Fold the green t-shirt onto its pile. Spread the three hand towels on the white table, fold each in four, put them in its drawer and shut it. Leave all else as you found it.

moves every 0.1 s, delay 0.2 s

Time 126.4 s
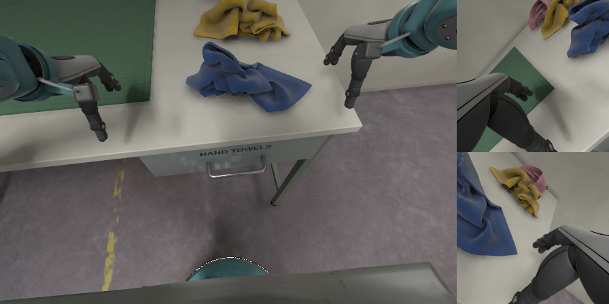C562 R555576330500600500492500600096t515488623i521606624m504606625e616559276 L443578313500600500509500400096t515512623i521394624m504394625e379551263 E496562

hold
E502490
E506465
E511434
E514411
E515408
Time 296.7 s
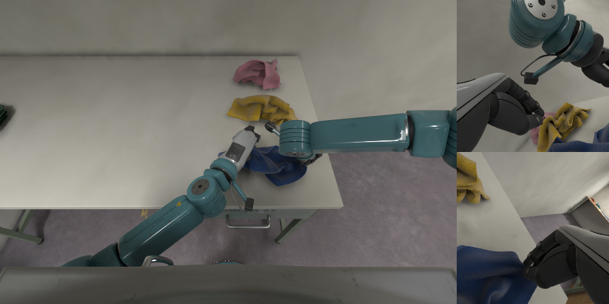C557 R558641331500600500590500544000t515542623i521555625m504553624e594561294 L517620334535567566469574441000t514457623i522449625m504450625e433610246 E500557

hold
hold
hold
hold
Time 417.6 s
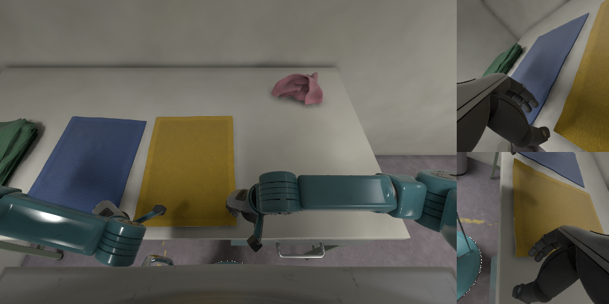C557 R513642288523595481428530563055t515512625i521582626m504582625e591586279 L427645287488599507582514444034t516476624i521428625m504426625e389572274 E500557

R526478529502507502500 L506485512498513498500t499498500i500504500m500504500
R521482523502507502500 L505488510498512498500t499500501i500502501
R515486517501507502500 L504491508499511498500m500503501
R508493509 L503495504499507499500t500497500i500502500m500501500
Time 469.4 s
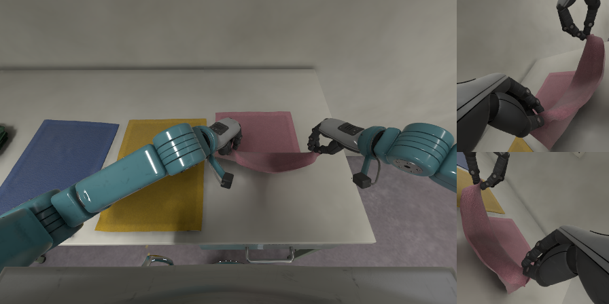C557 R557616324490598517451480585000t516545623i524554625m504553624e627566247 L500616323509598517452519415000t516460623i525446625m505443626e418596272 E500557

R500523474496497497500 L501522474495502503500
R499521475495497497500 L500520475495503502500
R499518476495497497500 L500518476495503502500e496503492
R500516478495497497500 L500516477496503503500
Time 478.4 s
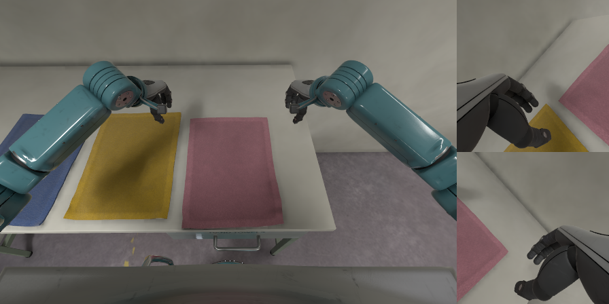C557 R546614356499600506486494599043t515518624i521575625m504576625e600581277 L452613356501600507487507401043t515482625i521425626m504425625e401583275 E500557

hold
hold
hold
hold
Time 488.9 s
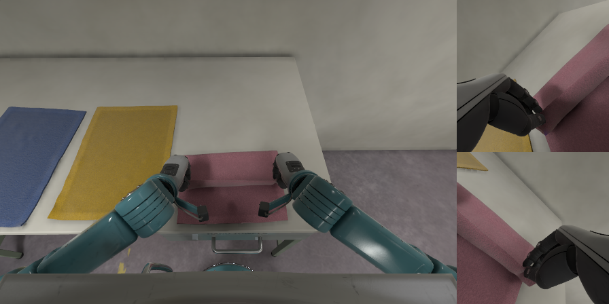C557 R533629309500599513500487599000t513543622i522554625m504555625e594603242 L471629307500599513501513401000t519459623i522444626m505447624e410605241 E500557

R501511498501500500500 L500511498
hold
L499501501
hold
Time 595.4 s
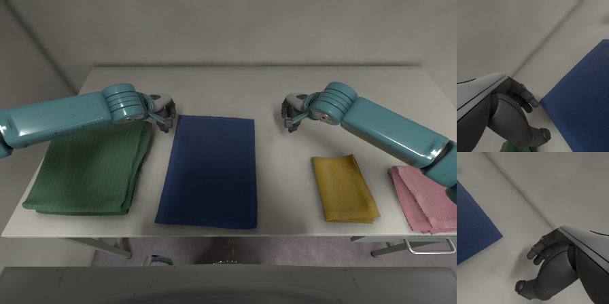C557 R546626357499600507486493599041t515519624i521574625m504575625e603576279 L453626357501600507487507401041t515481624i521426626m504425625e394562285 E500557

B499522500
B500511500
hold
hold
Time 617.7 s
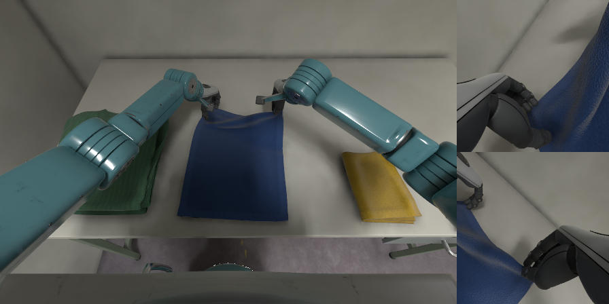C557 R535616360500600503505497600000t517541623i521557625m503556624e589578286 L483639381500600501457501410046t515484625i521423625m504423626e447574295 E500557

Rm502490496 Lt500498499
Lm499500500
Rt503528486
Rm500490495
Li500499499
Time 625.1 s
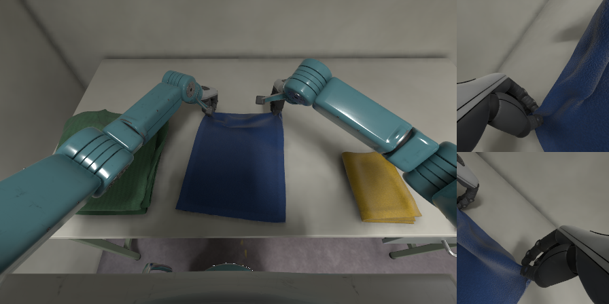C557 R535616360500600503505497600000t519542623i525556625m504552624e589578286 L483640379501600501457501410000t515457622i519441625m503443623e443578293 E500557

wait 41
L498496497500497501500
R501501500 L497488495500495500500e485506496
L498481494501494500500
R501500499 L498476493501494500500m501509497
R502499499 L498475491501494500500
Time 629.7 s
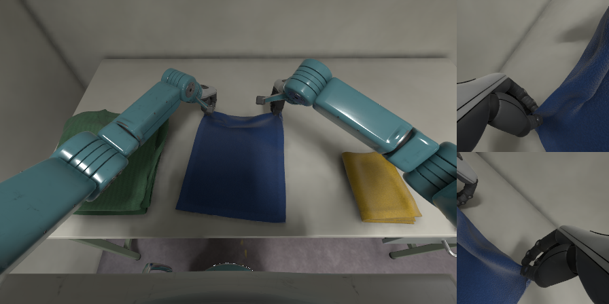C557 R536617360500600503505497600000t519542623i525556625m504552624e590578286 L482636378500600501461501408000t515457622i519441625m503443623e440580292 E500557

R502499499500501500500 L497475489501494500500i501520492
R502498497500502500500 L496475486500493500500t504475487
R502498495500502500500 L496474482500493500500
R502497494500502500500 L495475479500493500500t504474487
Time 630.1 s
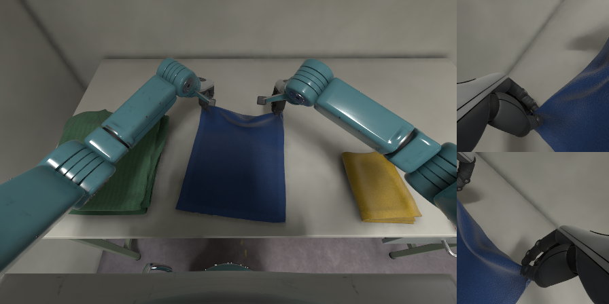C557 R536616360500600503506497600000t519542623i525556625m504552624e590578286 L481626374500600503470503405000t515458623i519441625m503444624e434582289 E500557

R502495491500502499500 L495479477499494500500i500520491
R501493486501502499500 L495483475500495500500
R500492480502502500500 L495485473501496500500m502509496
R499491473 L495487470501496500500
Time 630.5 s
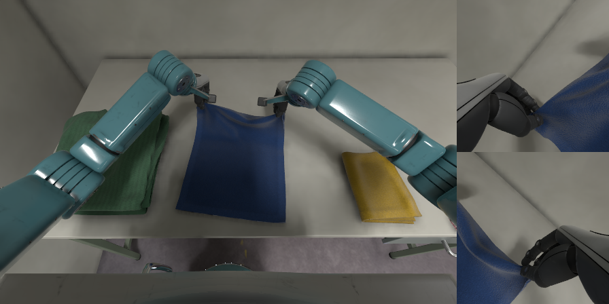C557 R537615356501600504509496600000t519542623i525556625m504552624e591578285 L479616365500600503479503402000t515458623i520442625m503444624e429586286 E500557

R499489468501501500500 L495489469501496500500m501509496
R499492467501502500500 L495492469501496500500
R498495467501502499500e509503491 L495495469501497500500
R498499467501501499500e508503491 L495500468
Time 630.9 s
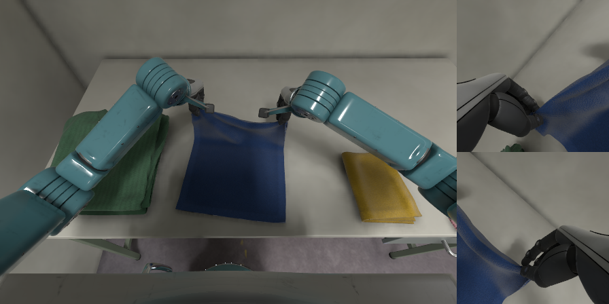C557 R537610345500600506511494599000t519542623i525556625m504552624e595580281 L477611352500600506485506401000t515458623i520442625m504444624e423590280 E500557

R498502467 L495503467501499500500
R498505467501500500500 L495505467e485508481
R497507467 L496506468501500500500
R496509469501500499500 L496508470
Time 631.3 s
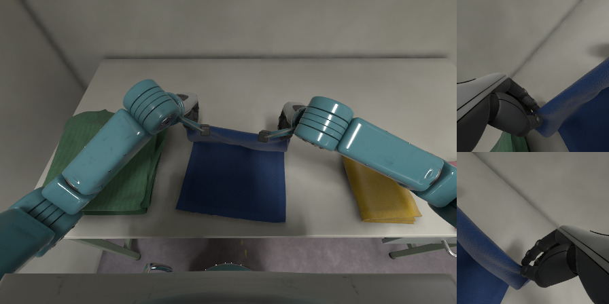C557 R536610331501600508513492599000t519542623i525556625m504552624e599582276 L475611339500600508488508401000t515458623i520442625m504444624e418595273 E500557

R497510472501500499500 L496509472501500500500
R497512474501500500500 L496512474
R497515476501500500500 L497515476501500500500
R497518478501500499500 L498518478
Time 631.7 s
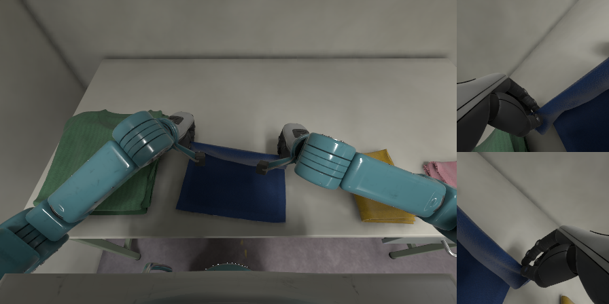C557 R535614318501599511512489599000t519542623i525556625m504552624e600586271 L473614326500599510488510401000t515458623i520442625m504444624e413598264 E500557

R497519480501500499500e502507489 L497519480501500500500
R498517484501500500500 L498517483502501500500
R499513488501500500500 L498513487
R499508493501500500500 L499508493
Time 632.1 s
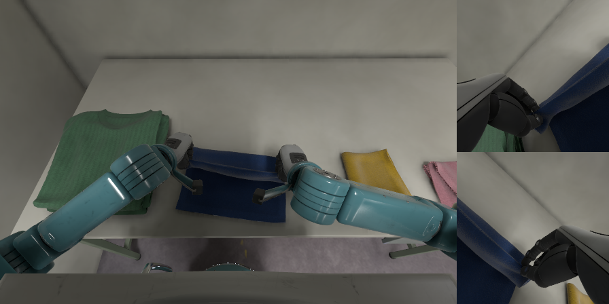C557 R534621309502599513512487598000t519542623i525556625m504552624e601589265 L472621317500599512488512401000t515458623i520442625m504444624e409600255 E500557

hold
hold
R500500500 L500500500
hold
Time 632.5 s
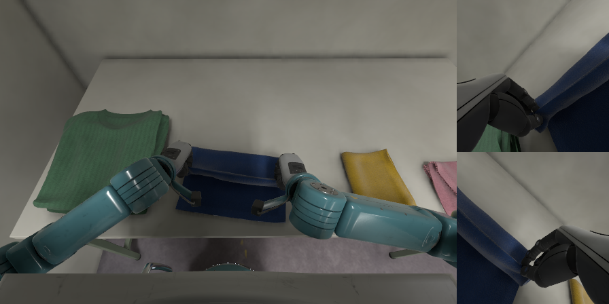C557 R533624307502599514512486598000t519542623i525556625m504552624e601591262 L472624315501599513487513402000t515458623i520442625m504444624e407601250 E500557

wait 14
R500503498 L500503498
R500506497499500500500 L500506496
R500509495 L499508495499499500500
R499509495498500500500 L499509494498499500500
R499510495 L499511494498500500500
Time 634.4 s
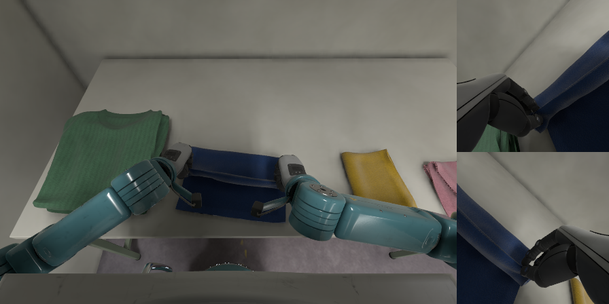C557 R533625306502599513512487598000t519542623i525556625m504552624e601591262 L472625314500599513487513402000t515458623i520442625m504444624e406601249 E500557

R499510495498500500500 L499511494
R500511495498500501500 L499511494498500500500
R500511495498500501500 L499510495497500500500
R500511496497500500500 L500510496497500500500
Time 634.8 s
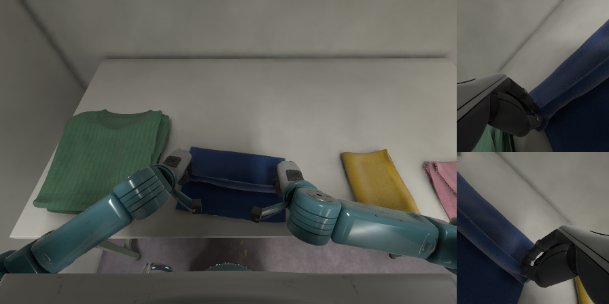C557 R533630304502599511512489599000t519542623i525556625m504552624e601592260 L471630311500599510488510401000t515458623i520442625m504444624e406601247 E500557

R499510496496500500500 L500511496497500500500e498499501
R499509497496500501500 L500510497496500500500e499499502
R500507498497500501500 L499507498497500501500
R500504499 L500503499498500500500
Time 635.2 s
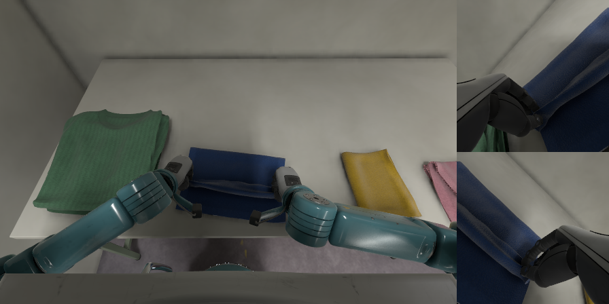C557 R533634302501600506512494599000t519542623i525556625m504552624e601593258 L471634309500600506488506401000t515458623i520442625m504444624e405602246 E500557

L500501499499500500500
hold
hold
R500500500499500500500t501528486 Lt504476489i500518493m501508497
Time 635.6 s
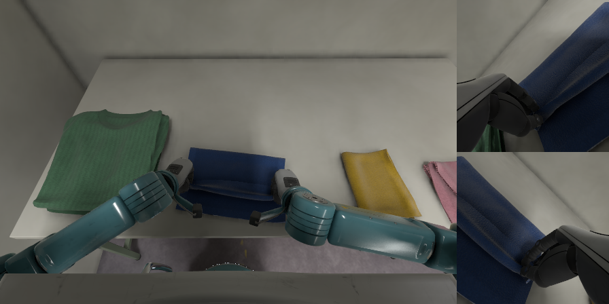C557 R533636301500600504512496599000t519542623i525556625m504552624e601593258 L471636308500600503488503401000t515458623i520442625m504444624e406602246 E500557

R500500499t499521490i495484493m501496497 L500500500499500500500t503480491i500516494m501507497
R500500499498500500500t497505498i496494498m500502500 L500501499498500500500t502486494i501512495m501505498
Rt497496501i498501500m500505501 L500501499498500500500t501498499i501504499m501500500
R500500499498500500500t497490501i499505500m500510502 L500500499t500508501i501498500m500495501
Rt497493501i499502500m500506502 L499500499498500500500t500508501m500496500
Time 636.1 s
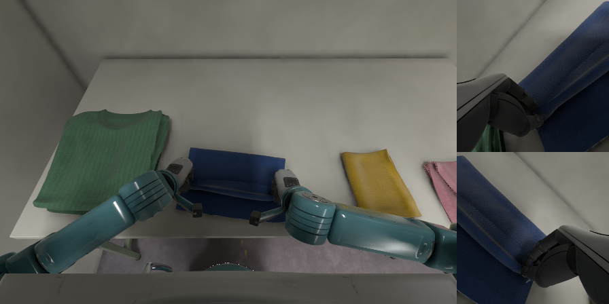C557 R533636300500600502512498599000t518542623i522557626m504553624e601593258 L471636308500600501488501401001t515458623i520442625m504444624e406602246 E500557

R500500499499500500500t498490500i499507499m500508500 Lt500511501i500494500m500492500
R500500499499500500500t500497500i500502500m500501500 L500500499498500501500t500506501i500497500m500496500
R500500499498500500500t501495500i500506500m500505500 L500500498t500506500i500495500m500495500
R500500499498500501500t501498500i500502500m500502500 L500500498499500500500t500502500
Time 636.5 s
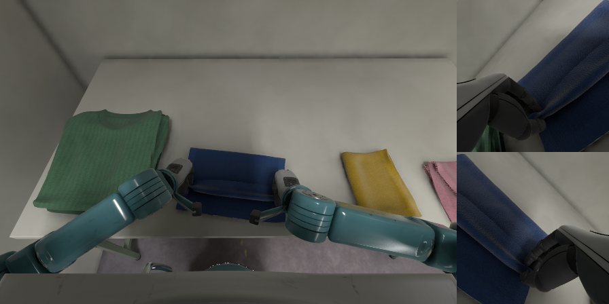C557 R533636300500600500512500599011t515534624i521560626m504561626e601593258 L471636308500600499488499401011t515466624i521440625m504440625e406601247 E500557

Rt500495500i500505500m500505500 L500500499498500500500t500504500i500495500m500496500
R500499499498500500500 L500499499
R500495501i500503500m500503500e500497506 L500495501499500500500
R500491502499500500500 L500491503499500500500
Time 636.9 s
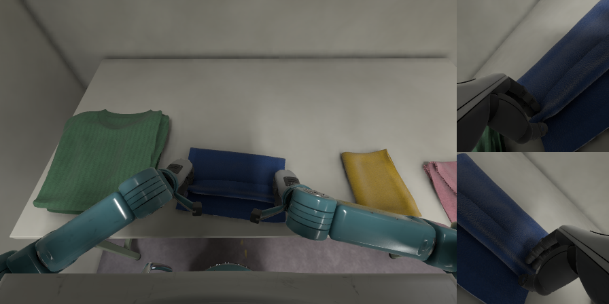C557 R533636300499600498512502599022t515528624i521565625m504565625e601593258 L471636307499600497488497401024t515472624i521434625m504434625e406602247 E500557

R500489503499500500500 L501488504498500500500
R501489505499500500500 L501489505
R501492510499500500500 L502492509
R500496515 L503495515
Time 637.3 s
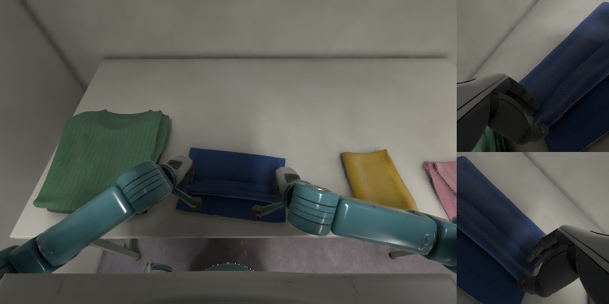C557 R533634300500600496512504599027t515526624i521568625m504568625e601592260 L471634308499600495488495401028t515474624i521432625m504432625e407601249 E500557

R500497518 L504498517
R500497518 L504498518
R500497517 L504498517
R500498517 L504498516
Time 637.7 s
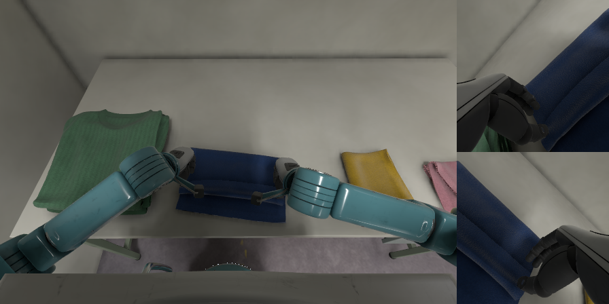C557 R533631306500600495512505599028t515526624i521568625m504568625e600591263 L472631313499600494488494401028t515474624i521432625m504432625e410601254 E500557

R500499511 L503499510
hold
hold
hold
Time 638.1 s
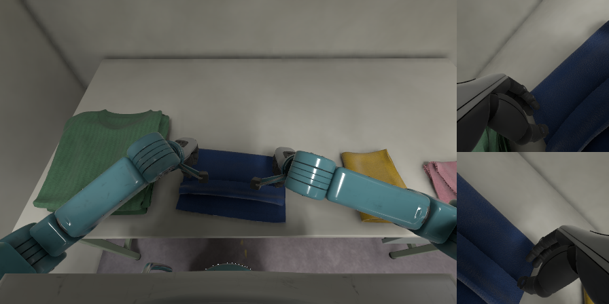C557 R533630312500600495512505599028t515526624i521568625m504568625e599590266 L473630319499600494488494401028t515474624i521432625m504432625e413601258 E500557

hold
hold
L499500500
hold
hold
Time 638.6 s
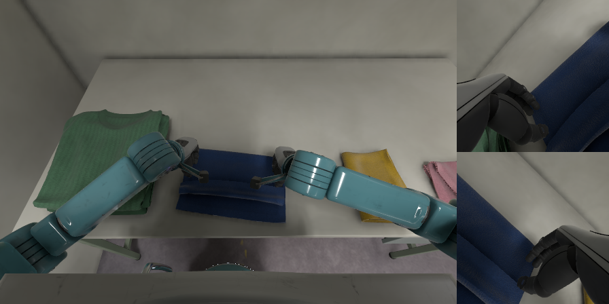C557 R533630312499600495512505599028t515526624i521568625m504568625e599590266 L474630319499600494488494401028t515474624i521432625m504432625e413601258 E500557

hold
R500502503t500503500i500499500m500499500 L501502501t500498500i500501500
R500504506t501507499i500496499m500497499 L501504502t500493499i500504500m500501500
R500505508t500501500i500499500m500499500 L502505502t500497500m500503500
R500505509t501507498i500496499m500497499 L502506502t501492498i500504499m500502500
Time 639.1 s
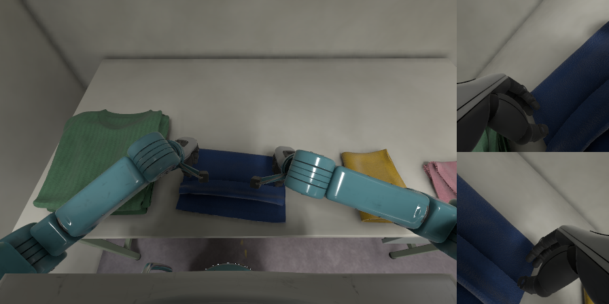C557 R533630313500600495512505599027t515526624i521568625m504568625e599590266 L473630319499600494488494401028t515474624i521432625m504432625e413601258 E500557

R500506508t500500501i500500501m500498500e499498504 L502507502t500500501i500502500
R499507507t500501500i500497500m500496500 L501507501t500501500
R500508504t500504499i500497499m500498500 L501508501t500495498i500505499m500502499
R500509501t500501500i500498500m500499500 L500508500t500499500i500501500m500501500
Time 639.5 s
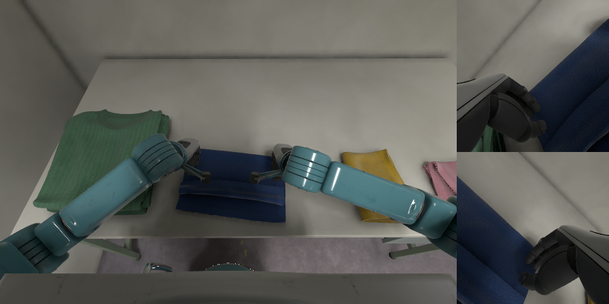C557 R533633316500600495512505599019t516531624i521565625m504565625e598590267 L474633320499600494488494401018t515468624i521436625m504434625e413601258 E500557

R500510499t500504499i500498499m500499499 L500509500t500498500i500501500
R500510499t501511497i499493498m500496499 L500510500t501493498i500505498m500502499
R500509500501500500500t500499500i500501500m500500501 L500509500t502483494i499511496m500505498
R500507500t500503499i500498500m500499500 L500507500501500500500t499504501i500497501m500500501
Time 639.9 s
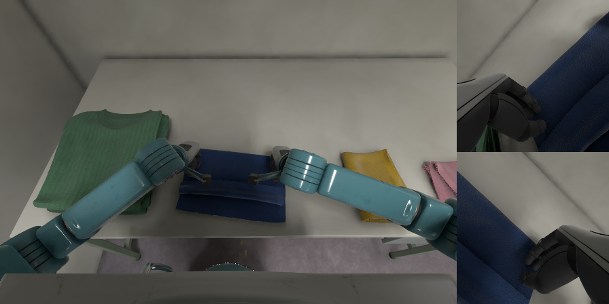C557 R533636317500600495512505599013t516534623i521562624m504563624e598590267 L474637321499600494488494401015t515467624i521438625m504435625e414602257 E500557

R500504500t499492502i501504502m500501501 Lt499503501i500498501m500499501
L500502499t499511504i501494503m500500502
Rm500502501 L500501500i501495502
Rt500497501i500503501 Lt500506502
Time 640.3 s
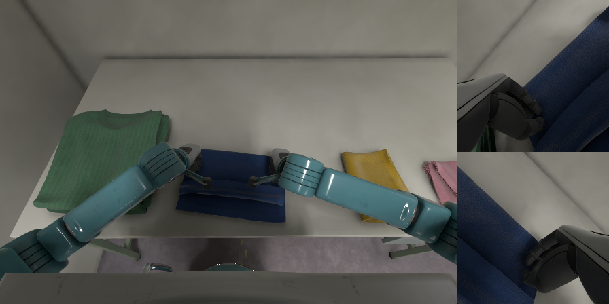C557 R533639317500600496512504599011t516535623i521560625m504561625e598591266 L474639321499600495488495401009t515463623i521442624m504437624e414602256 E500557

Rt500497501 Lt500505501i500495501
R500501500t500495501i500506501m500505501 L500502499t500506500i500493500m499497500
R500501499t500495501i500506501 L500502498t500506500i500493500
R500501498t500493501i500509501m500507501 L499501497t500507500i500491501m500494500
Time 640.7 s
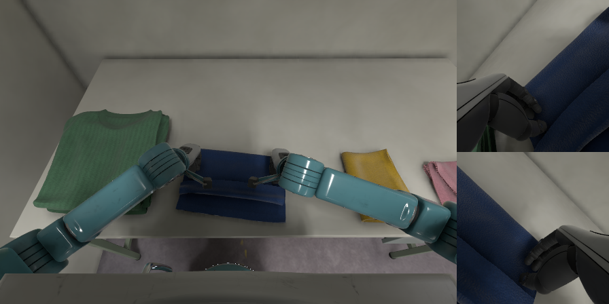C557 R533639317500600496512504599015t515531624i521561625m504562625e598591266 L474639321499600495488495401016t515469625i521439625m504438625e414602256 E500557

R500501497t500493500m500507500 L499501497t500507500i500492501m500494500
R500501497t500492500i500509500m500508500 L499501497t500508500i500490501m500493501
R500501497t500493500i500508500m500507500 L499501498m500494501
R500501498t500493500i500508500m500507501 L499502498t500507500i500491500m500493501
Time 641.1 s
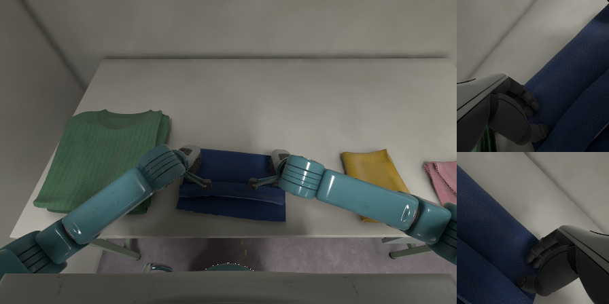C557 R532639316499600496512504599028t515525625i521568626m504569625e598591266 L474639319499600495488495401029t515476624i521432625m504432625e413602255 E500557

R500501498i500506500 L499502498500500500500i500493500m500494500
R500501497501500500500t500494499i500507499m500506500 L499502497t500506500i500491500m500492500
R500501497 L500502497500500500500
R500501498t500494499i500507499m500506499 L500501497t500506500i500492500m500493500
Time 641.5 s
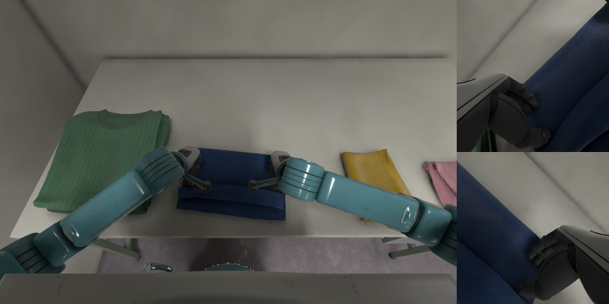C557 R532639315499600496512504599041t515519625i521575625m504575625e598591265 L474639319499600496488495401041t515482624i521425625m504426625e413602254 E500557

R500501498i500506500m500505500 L500501497e497499500
R500501497t500498500i500507500m500506500 L500502497500500500500t500506499i500493499m501494500
R500501497t500501501i500505501 L499501498
R500501497t500499501i500506501m500505501 L499501497t500505499i500494499m501494500
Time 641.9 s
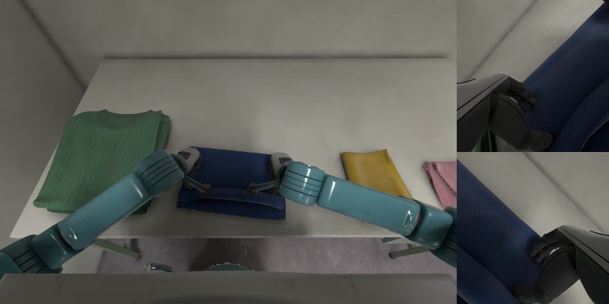C557 R532639314499600497512503599053t515513624i521581624m504581625e598592264 L474639317499600496488496401054t515487624i521419625m504419625e412602253 E500557

R500501498 L500501497t500502500i500495500
R500501498t500495500i500505500m500505500 L500501498500500500500t500501501i500495501m500494501
R500501497 L500501498t500499501
R499501497500500500500t500493500i500505499m500505500 L499501497t500501500i500495500m500495500
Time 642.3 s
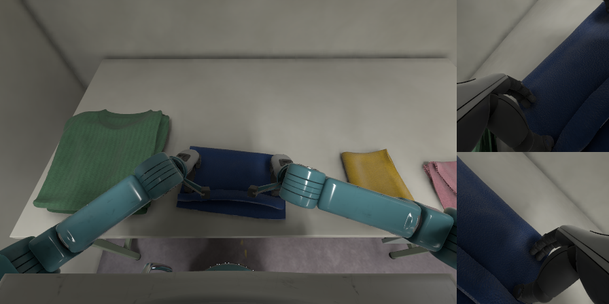C557 R532639313499600497512503599059t515512624i521586625m504586625e599592264 L474639316499600496488496401064t515492623i521413624m505414625e411602253 E500557

R499501497 L499502497t500501500i500497500
R499501497t500494500i500505499m499505500 L499502497t500504500i500495500m499495500
R500501497500500500500i500504500 L500501497i500497500m499497500
R500501498t501494500i500505500m500505500 L500501497t500506500i500496500m499496500
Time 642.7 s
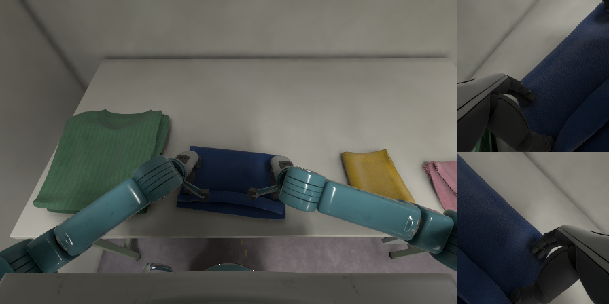C557 R532639311500600497512503599070t515506624i521591625m504591625e599592263 L474639315499600497488497401069t515492624i521408625m505409625e411602252 E500557

R500501498t501495500 L500502497
R500501498t501493499i500504500m500504500 L499502497t500505500i500496499m500496500
R500501497 L499501497i500497500
R500501497t500493499i500505500m500505500 L499501497t500506501i500495500m500496501
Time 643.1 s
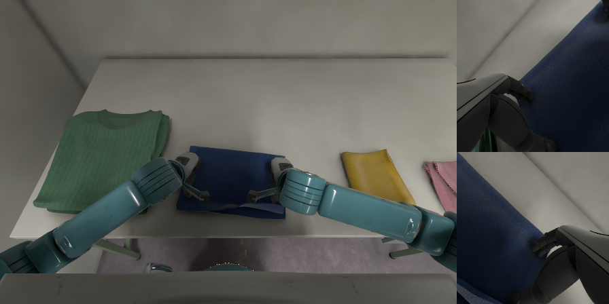C557 R532639310500600498512502599081t515500624i521596625m504596625e599593262 L474639313499600497488497401079t515498624i521405625m504404625e410602251 E500557

R500501497t499498500m500503501 L499501497500500500500t500504500
R499500497t499498501i500505500m500504501 L500501497t500504500i500496500m500496501
R499500498500500500500t500500501 L500501497
R499501498t500498500i500504499m500504500 L500501497t501506499i500496499m500496500
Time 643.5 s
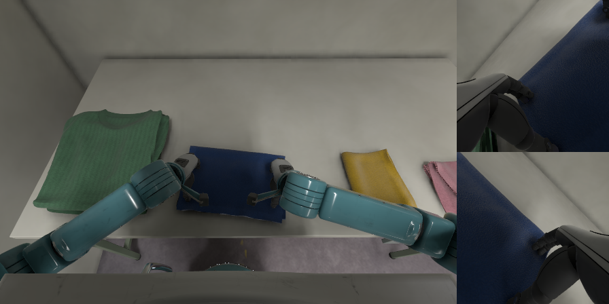C557 R532639309500600498512502599091t515494624i521600625m504601625e599593262 L473639312499600497488497401089t515503625i521400625m504400625e410602250 E500557

R500501497 L499502497
R500501497t500496500i500504499m500505500 L499502497t500505499i500495498m500495499
R500501497i500500501m500504500 L499501497
R499501498t500495499i500501500m500505500 L500501497t500503499i500497499m500495499
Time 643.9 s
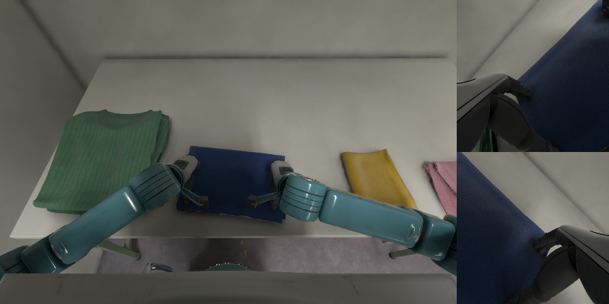C557 R532639308500600498512502599096t515493624i521605624m504604625e599593261 L473639311499600498488497401096t515508624i521396624m504396625e409603249 E500557

R499501498i500499500 L500501497i500500501m500496500
R500501498 Li500502501
Re501498502 Lt500501500
Rm500500499 Lm500500501
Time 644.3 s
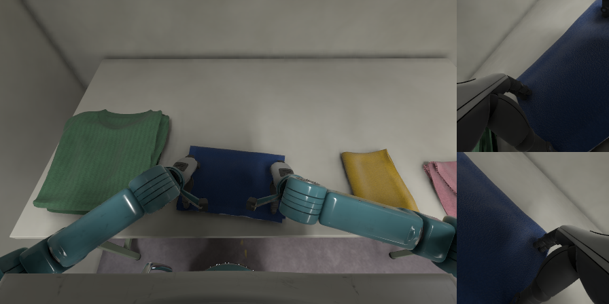C557 R531639306500600498512502599096t515488623i521606624m504609625e599593261 L473639310499600497488497401096t515511623i521392623m504390624e409603248 E500557

R500500500m500498500 Lm500501501
hold
R500496501500499500500t500501501i500499501m500496501 L500497500500501500500t500499500m500503500
R500489501500497500500m500496501 L500489500500502500500m500504500
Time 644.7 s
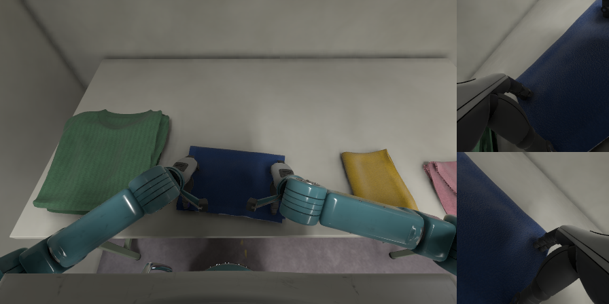C557 R531639306500600498512502599096t515487623i521606624m504610625e599593261 L473639310499600498488497401096t515512623i521396625m504391625e409603248 E500557

R500483501500495500500t500502501i500498501m500495500 L500483501500504500500t500496501i500503501m500506500
R500481501500493500500 L500481502500505500500t500499501i500499500m500503500
R500484501500492500500i500498501m500501500 L500484503500507500500t500496501i500499500m500499500
R499488501499490500500t500506502i500495502m500499501 L500489504501510499500t500499501i500499500m500502500
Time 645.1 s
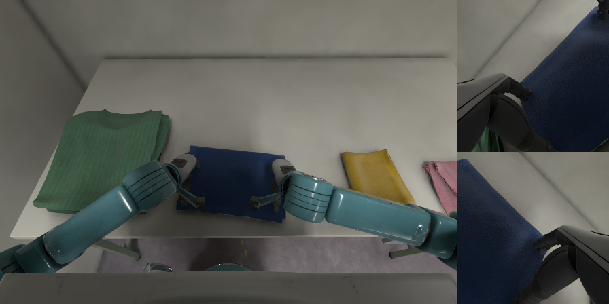C557 R531634306500600498507502600096t515489623i521605625m504605625e600592262 L473634310499600498484498401096t515510624i521398626m504396625e408602249 E500557

R499491500499489500500t500503501i500498501m500497500 L500493506501513499500t500497501i500502500m500501500
R499492500500489500500t500506502i500497501m500498500 L499494507501514499500t500493501i500504501m500503500
R499493499499489500500t500512502i500494501m500496500 L499494509501514499500t500499500i500499500m500502500
R498493499499489500500t500501500i500499500m500497500 L500495510501514499500t500498500i500499499m500505500
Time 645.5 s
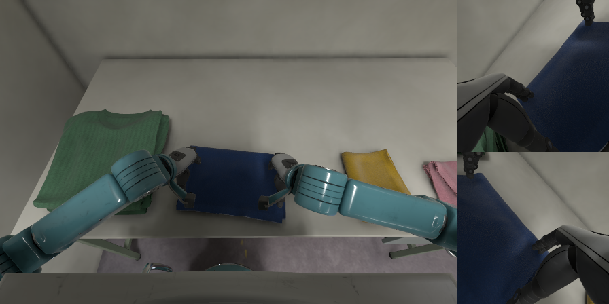C557 R531629306500600498492502600094t515493625i521600626m504602626e603588264 L473629312500600499469499405094t515507625i521401626m504397625e405599252 E500557

R497494499499488500500t500499499i500499499m500496500e507490506 L500496511501514499500t500498499m500505500e488487512
R497495499499488500500t500501500i500501500m500499500e507490505 L500496512502514499500i500499499m500505500
R497495499499489500500t500513501i500493501m500496500e506491504 L499497512501514499500t500497499i500502498m500505500
R497496499499489500500t500501499i500498499 L499497512501514499500t500494501i500497499m500503500
